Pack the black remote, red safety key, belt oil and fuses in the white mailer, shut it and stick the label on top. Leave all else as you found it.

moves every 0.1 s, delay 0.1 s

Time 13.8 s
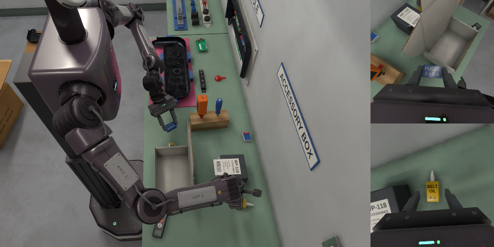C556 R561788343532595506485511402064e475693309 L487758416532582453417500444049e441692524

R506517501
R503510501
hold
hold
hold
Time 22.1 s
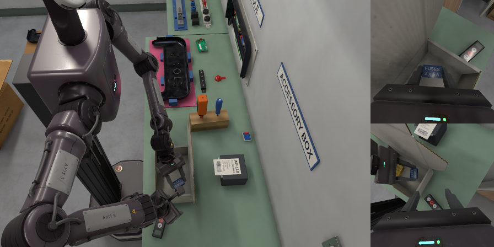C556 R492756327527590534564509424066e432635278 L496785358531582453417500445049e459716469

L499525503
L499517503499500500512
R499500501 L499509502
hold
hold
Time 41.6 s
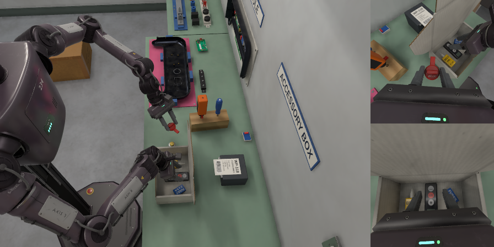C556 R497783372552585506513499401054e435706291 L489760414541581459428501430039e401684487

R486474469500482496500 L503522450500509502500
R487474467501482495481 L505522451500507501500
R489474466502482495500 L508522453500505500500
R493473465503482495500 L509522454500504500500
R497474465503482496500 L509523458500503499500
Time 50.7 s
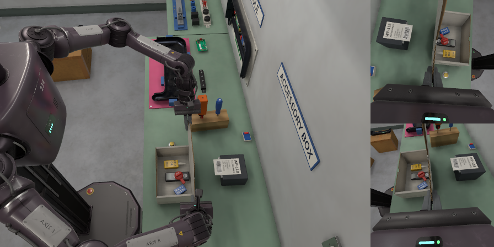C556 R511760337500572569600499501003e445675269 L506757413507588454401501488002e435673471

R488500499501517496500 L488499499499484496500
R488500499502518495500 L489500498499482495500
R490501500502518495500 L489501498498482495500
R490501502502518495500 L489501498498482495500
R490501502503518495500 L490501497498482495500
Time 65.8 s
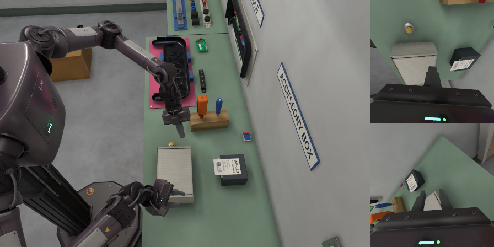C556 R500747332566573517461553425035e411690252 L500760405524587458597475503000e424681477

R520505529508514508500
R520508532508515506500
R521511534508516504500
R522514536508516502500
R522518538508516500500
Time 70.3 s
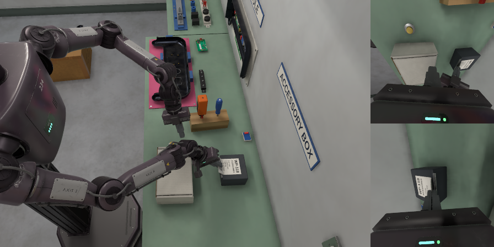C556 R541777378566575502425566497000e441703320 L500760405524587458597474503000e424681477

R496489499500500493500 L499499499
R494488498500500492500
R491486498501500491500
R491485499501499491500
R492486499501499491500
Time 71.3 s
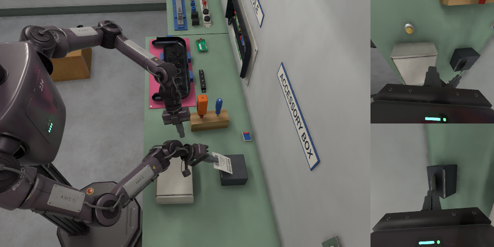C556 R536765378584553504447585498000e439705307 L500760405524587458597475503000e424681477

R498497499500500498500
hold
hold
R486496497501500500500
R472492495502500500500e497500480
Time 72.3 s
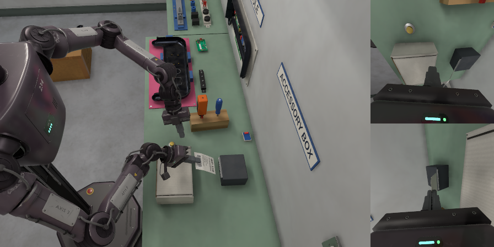C556 R514758375586551507449586500000e437704293 L500760405524587458597474503000e424681477

R452492496498504504500
R459497497497503506500
R468501498497501506500
R482501498498501504500
hold
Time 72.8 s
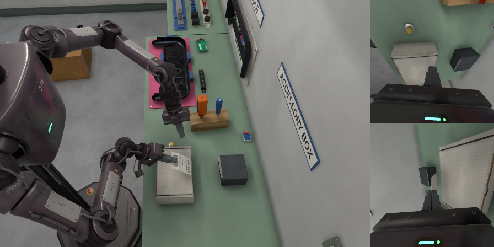C556 R491755373581558503442581499000e440701292 L500760405524587458597475503000e424681477

hold
hold
R496508500
R492517500 L499500497
R488520499 L500502486
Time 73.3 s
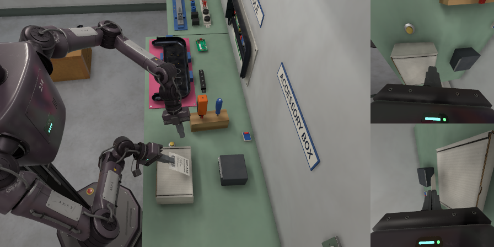C556 R490757373581559502441581499000e440701293 L500760405524587458597475503000e424681477

R486519499e496505505 L501506472
R486520498 L502509458
R488520498 L503511451501500500500
R489520499 L502511448e522510466
R491517499 L502512451
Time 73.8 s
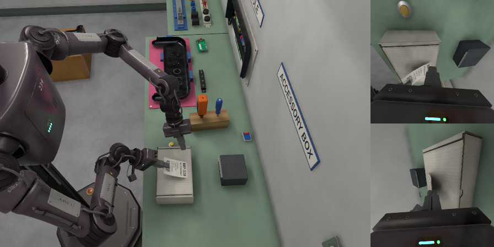C556 R484768373581559502441581499000e438705296 L501764389524588458597475503000e431686467

R494509499 L502518462500500499500
R497502500 L500526476
L499524489
R499499501500500500513 L499517497
L499507500
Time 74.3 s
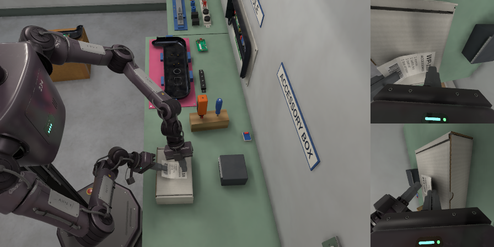C556 R482773373581559502441581499000e436707298 L502775371524588458597474503000e436692453

R498499500
hold
hold
hold
R497499500
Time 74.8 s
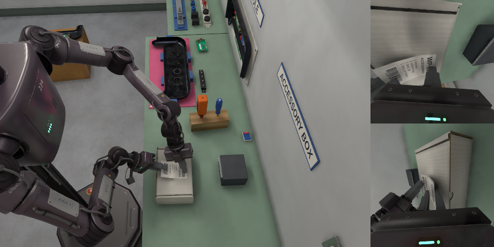C556 R482773373581559502441581499013e435707298 L503777371525587458597474503000e436692452

R488499500 L498494501
R479499499 L497488501
R483499499e492507505 L497490500
R492499500e478517498
Re471520494
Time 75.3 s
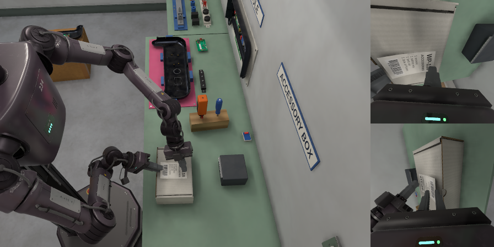C556 R476773373581559502441581499013e435708300 L502774371525587458597474503000e436691454

Re468519494
Re467517495
Re466516497
Re466514499 L499499500
Re465513502
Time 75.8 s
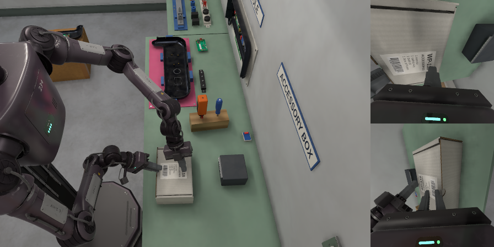C556 R476773373580559502441580499013e418718297 L502774371525588458597474503000e436691454

Re464511504
Re464510507
Re464508509
Re464506512
Re464504514
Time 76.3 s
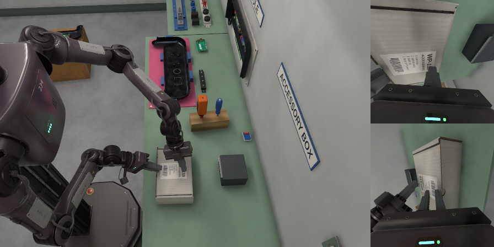C556 R476773373580559502441580499013e398724300 L502774371525588458597474503000e436691454

R499499500e464502517
Re465500520
R496499499499499499511e467497517 L495499499
R484496495497497499500e474496502 L481498499
R476493491495495499500 L470499499
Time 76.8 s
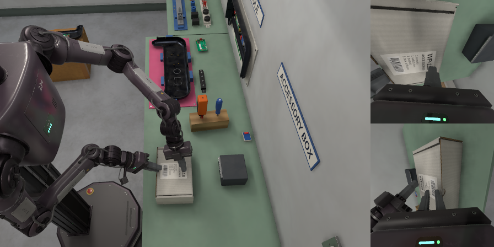C556 R475773373581559502441581498013e378724309 L501774371525587458597474503000e436691454

R479489485492491499500 L477504498
R487486481490489499500 L491508498
R492487479489488499500 L498510499
R493487479489488499500 L500508499
R492486480489488499500 L500504500
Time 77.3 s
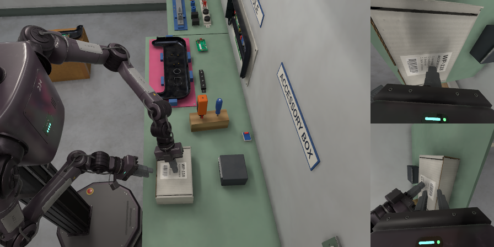C556 R466768365581558506445580475024e372722296 L493776371525588458597474503000e432694458

R491486481489488499500 L499499500
R491486480489488499500 L498493500
R491487481489489498500 L493487500
R493489485491491499500 L481488500
R495492489494493499500 L472495499
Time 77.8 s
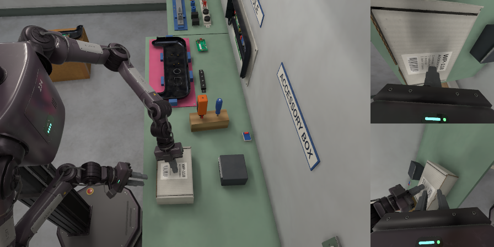C556 R462760354580559512455572448024e373716278 L492774371525588458597474503000e432693459

R497496494 L479504500
R498499499499499500500 L491509500
L498510500e501501498
L499509500
L500505500
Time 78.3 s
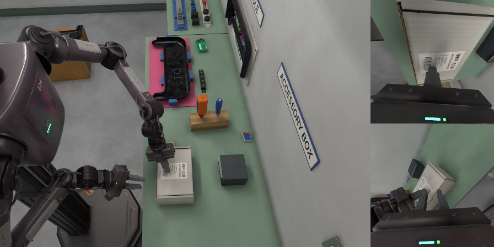C556 R461758351579559514459569440024e373713273 L484776371525588458597474503000e428694462

hold
hold
hold
R498494492500500500540 L498488501
R496488485500500500540 L497474503500500500540
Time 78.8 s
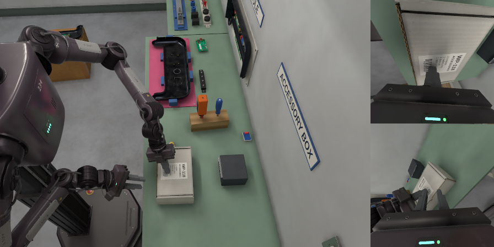C556 R461758351579559514459569441024e373713273 L484777371525587458597474503000e429695461

R495485482500500500540 L495464511500500500540
R495485482500500499540 L489463520500500500540
R495486483500500499540 L484465530500500500540
R496487486500500500540 L481469537500500500540
R497492492500500500531 L481471539500500500540
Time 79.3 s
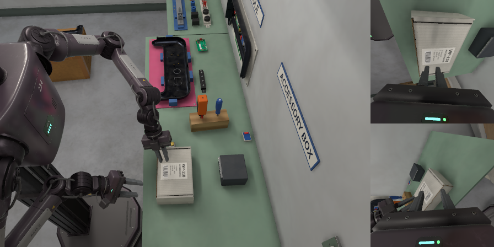C556 R459751341580559514459570441050e373706263 L480760379525587458597474503023e425687472

L481473537500501500540e477474530
L484477531500501500528
L488484523
L494491511500500501500
hold
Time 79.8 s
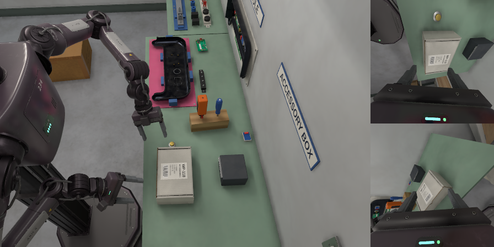C556 R459749340580559515459569441081e373703260 L471747397525587458596474502080e412676487

L499499499
hold
hold
hold
hold
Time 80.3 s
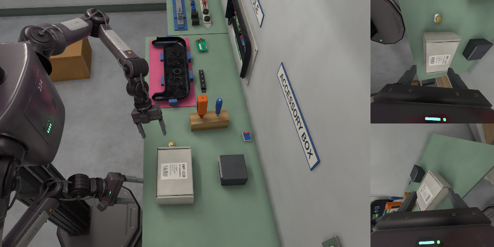C556 R459750340580559514459569441081e373703260 L471747398524588458597474502080e412675488

hold
hold
hold
hold
hold
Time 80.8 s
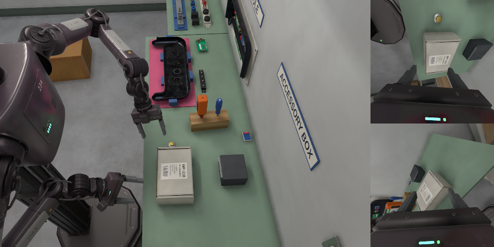C556 R459750340580559514459569441081e373703260 L471747398524588458597475502080e412675488

hold
hold
hold
hold
hold
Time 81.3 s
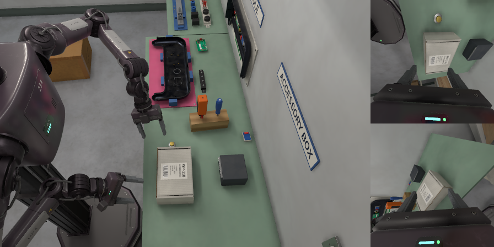C556 R459750340580559514459569441081e373703260 L471747398524588458597475502080e412675487

done
